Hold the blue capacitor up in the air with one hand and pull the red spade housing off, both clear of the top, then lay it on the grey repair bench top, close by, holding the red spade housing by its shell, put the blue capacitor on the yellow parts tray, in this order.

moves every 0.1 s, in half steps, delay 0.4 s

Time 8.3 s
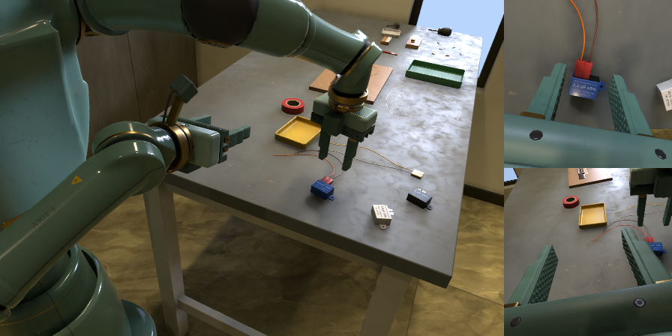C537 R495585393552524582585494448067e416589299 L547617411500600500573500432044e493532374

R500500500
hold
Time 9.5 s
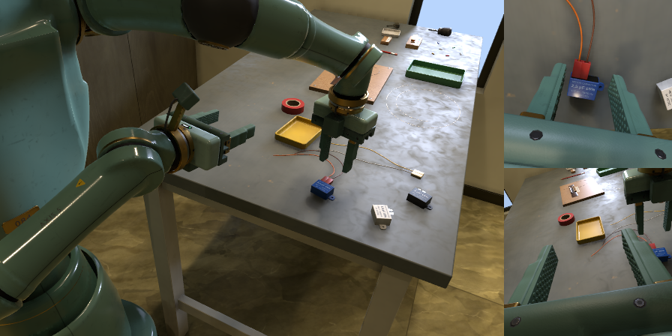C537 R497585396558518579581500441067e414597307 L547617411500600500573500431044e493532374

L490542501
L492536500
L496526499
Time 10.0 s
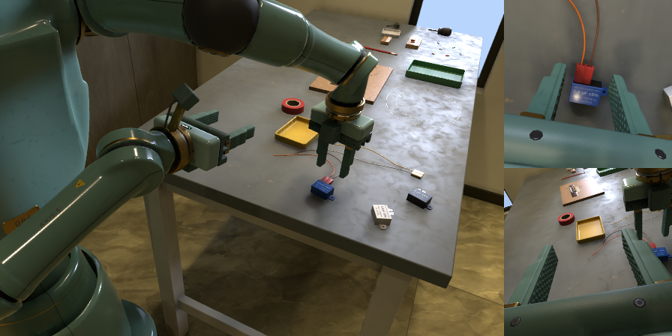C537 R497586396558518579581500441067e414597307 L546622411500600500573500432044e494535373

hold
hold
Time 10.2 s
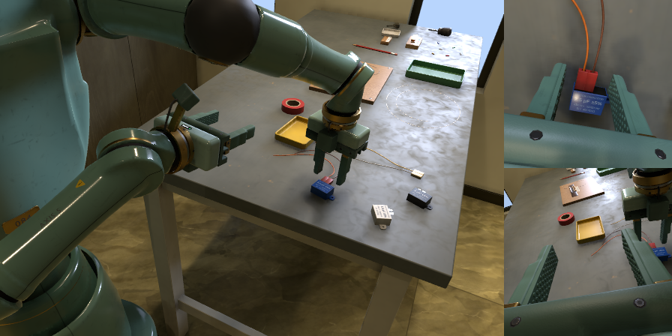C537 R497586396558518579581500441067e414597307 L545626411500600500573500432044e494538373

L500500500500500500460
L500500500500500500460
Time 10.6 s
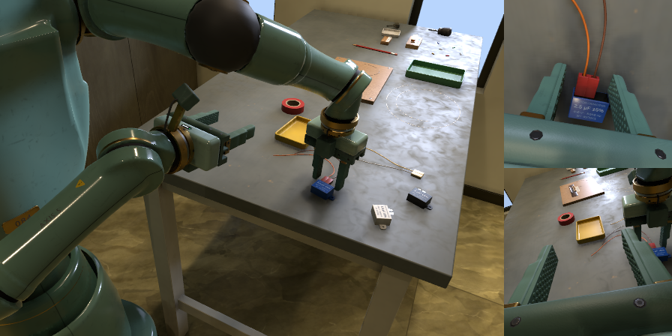C537 R497586396558518579581500441067e414597307 L545629410500600500573500432044e494540373

hold
hold
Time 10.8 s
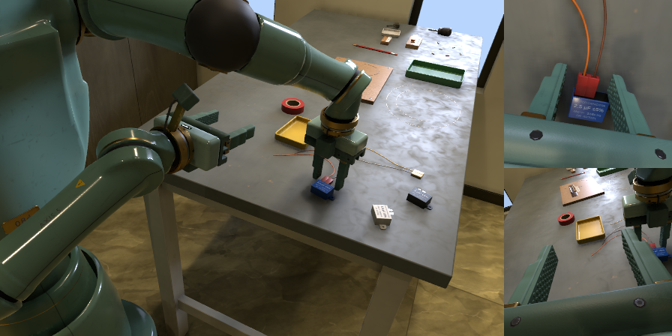C537 R497586396558518579581500441067e414597307 L545629410500600500573500432030e494540373

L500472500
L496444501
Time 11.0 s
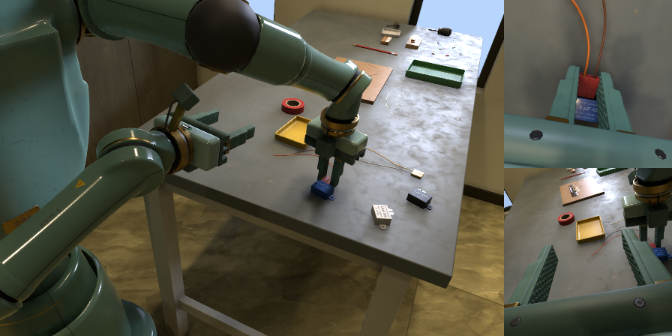C537 R497586396558518579581500441067e414597307 L545629410500600500573500432019e494540373

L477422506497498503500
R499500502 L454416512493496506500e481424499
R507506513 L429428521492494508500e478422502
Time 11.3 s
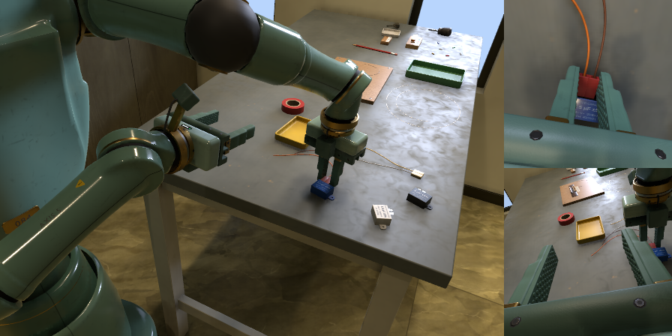C537 R497586396558518579581500441067e414597307 L545629410500600500573500432019e494540373

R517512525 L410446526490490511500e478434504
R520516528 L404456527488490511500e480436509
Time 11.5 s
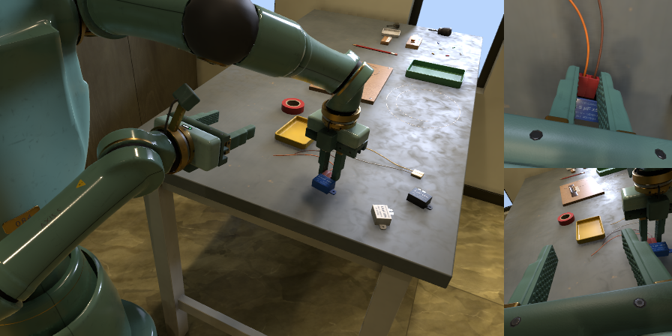C537 R497586396558518579581500441067e414597307 L545623411500600500573500432020e493536373

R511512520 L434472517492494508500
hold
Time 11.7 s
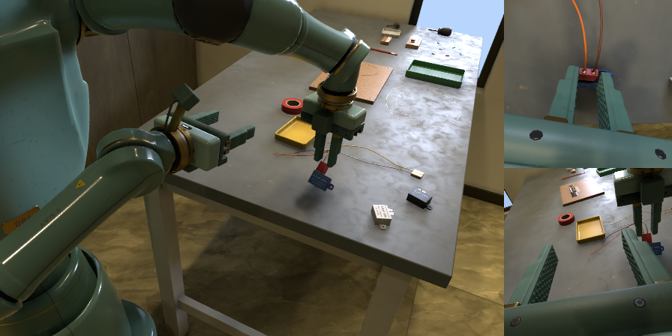C537 R497586396558517579581500441067e414597307 L541614412499600498574499433020e491528372

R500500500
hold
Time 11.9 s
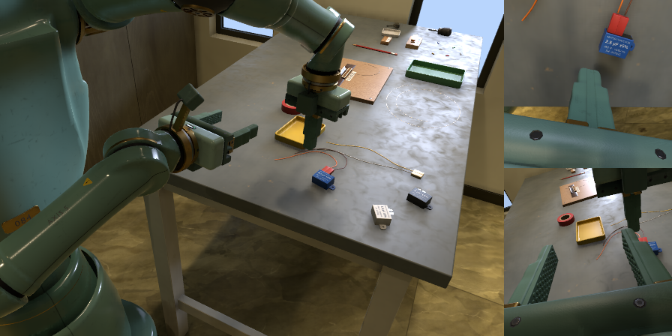C537 R499587399558517579581500441067e415597309 L531608415497600494577499436000e488520372

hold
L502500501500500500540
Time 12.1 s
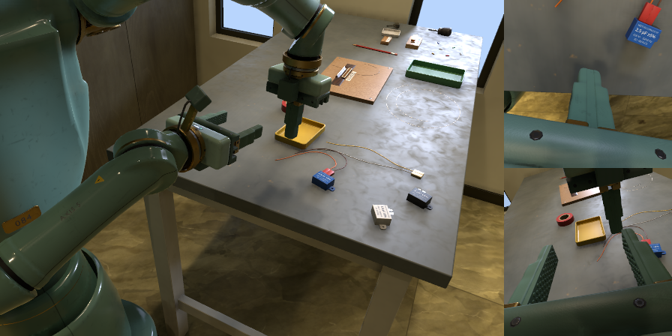C537 R501588401558517579581500441067e416596312 L524604417494599491578499438000e486515373

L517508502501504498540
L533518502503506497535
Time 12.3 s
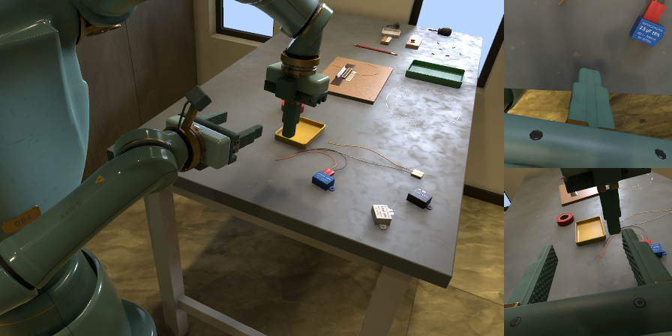C537 R501589401558517579581500441067e416597312 L523604417493599491578499438000e486515373

L550526503505508497500
L563532504507512494500
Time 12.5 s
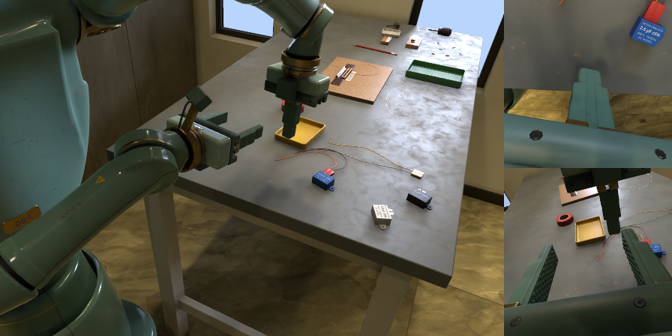C537 R501589401558518579581500441067e416597312 L523604417493599491578500438000e487515373

L570534507508512492500
L569534505508512492500
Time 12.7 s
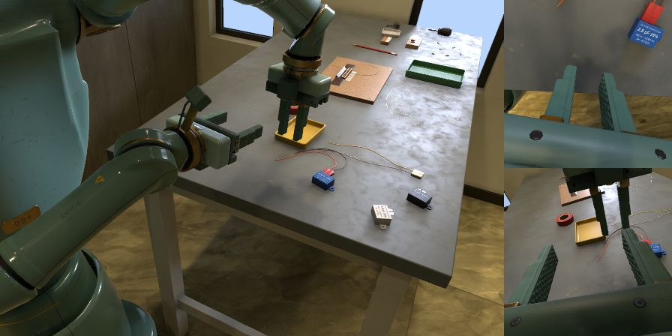C537 R501589401558518579581500441067e416597312 L525605417494599491578499437039e487516374

L559530503506510492500
L547522504505508495500
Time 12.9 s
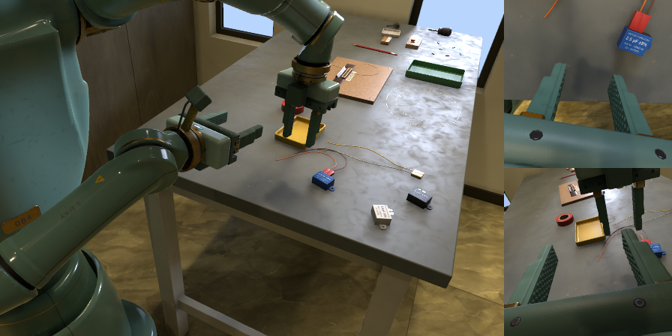C537 R501589401558518579581500441067e416597312 L530608417494600493576500435044e490520374

L526510504
hold
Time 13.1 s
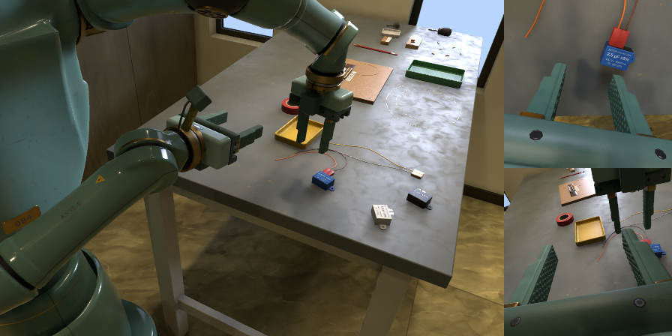C537 R501589401558518579581500441067e416597312 L538612418496600496573500431044e493525376

L500498500
hold
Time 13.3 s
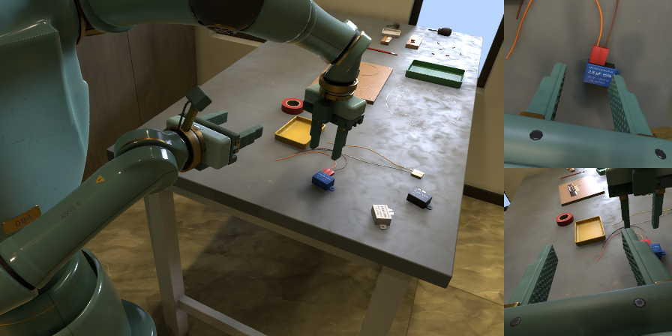C537 R501589401558518579581500441067e416597312 L544616418498600499570500428044e496529377

L500502500
L498520499
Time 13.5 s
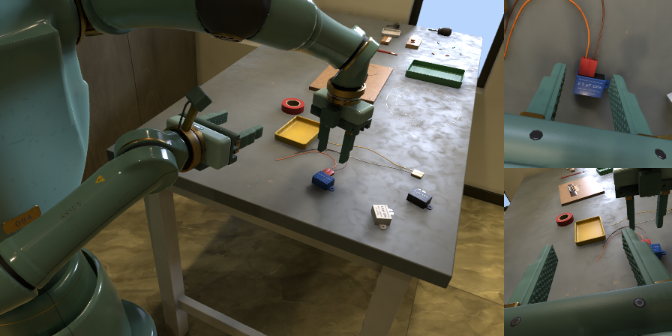C537 R501589401558518579581500441067e416597312 L548617418499600500568501427044e497531378

L497538497499498498500
L497544497
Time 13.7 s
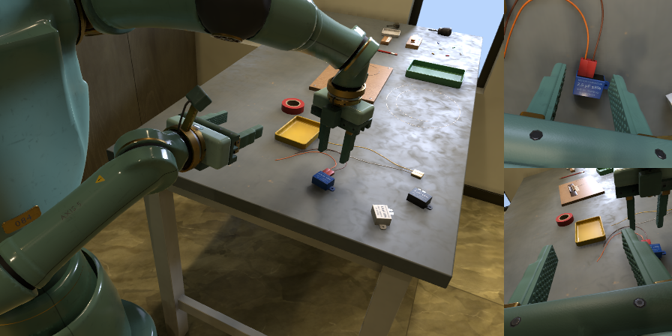C537 R501589401558518579581500441067e416597312 L548617418499600500569500427044e497531378

L495540497
L496532499
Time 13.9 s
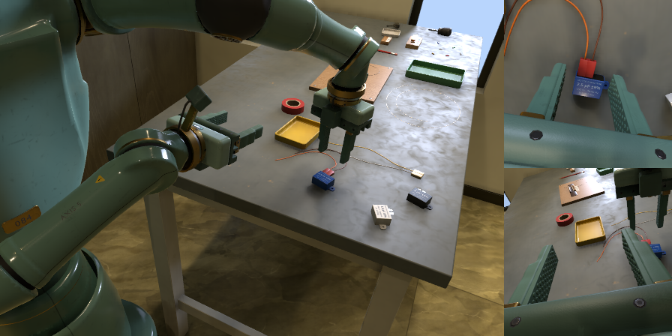C537 R501589401558518579581500441067e416597312 L548618418500600500569500427044e497533378

L498522499e503510503
L498510499
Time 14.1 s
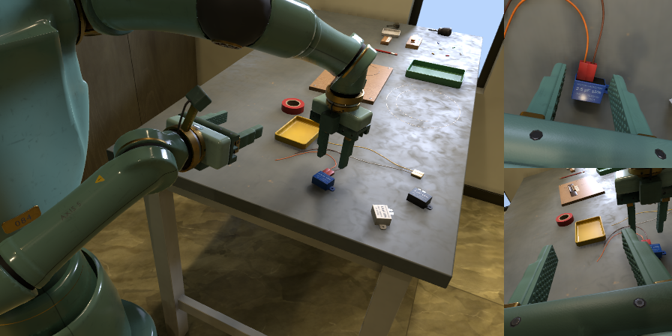C537 R501589401558518579581500441067e416597312 L547621418500600500569500428044e497534378

L498502501
hold
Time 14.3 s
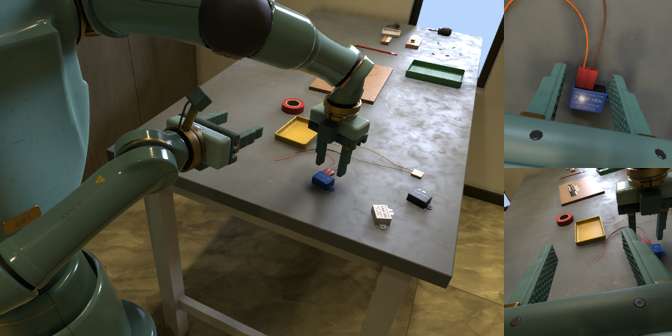C537 R501589401558518579581500441067e416597312 L547626417500600500569500428044e498538378

hold
L500498500500500500460
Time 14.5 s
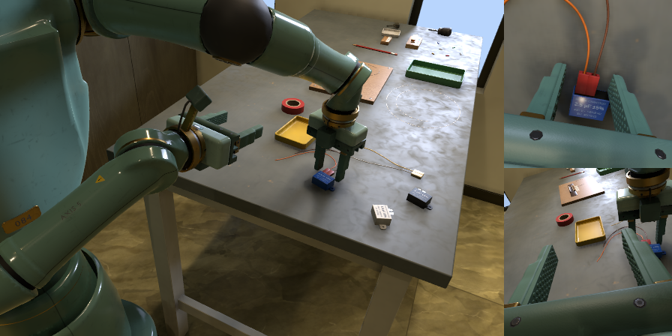C537 R501589401558518579581500441067e416596312 L547629417500600500569500428044e498539378

L500498500500500500460
L498498501500500500470
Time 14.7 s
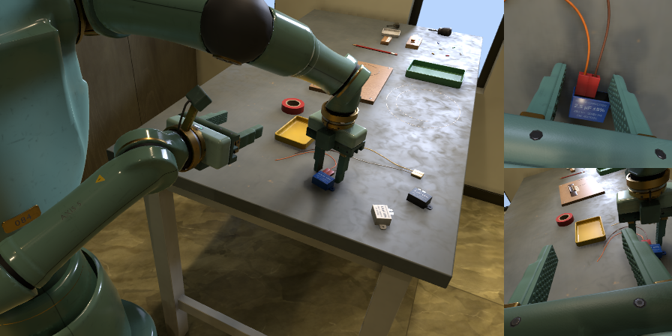C537 R501589401558518579581500441067e416596312 L547629417500600500569500428044e498539378

hold
hold
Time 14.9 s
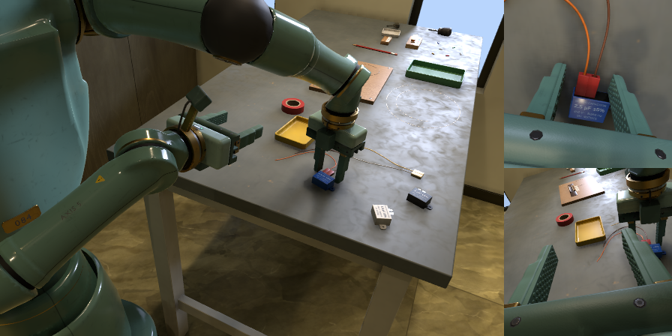C537 R501589401558518579581500441067e416596312 L547629417500600500569500428043e498539378

hold
L500474500
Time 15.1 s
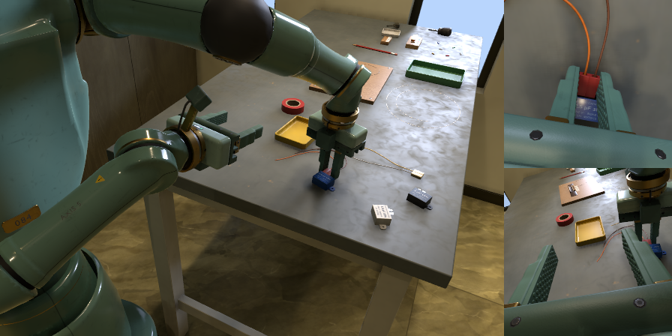C537 R501589401558518579581500441067e416596312 L547629417500600500569500428019e498539378

L498450499
L485432500499498502500
L469428502497496503500
